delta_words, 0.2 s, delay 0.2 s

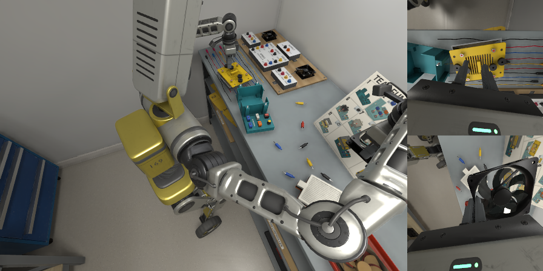R 364 458 224, 0 100 0, 93 0 38, 3. L 67 642 871, 0 100 0, -8 0 100, 30. Base. Camera 1640, -9 83 55, 99 10 0

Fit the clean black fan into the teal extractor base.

R away 1 tipaway 0 close 3 L left 1 away 1 tipaway 0 B500500460
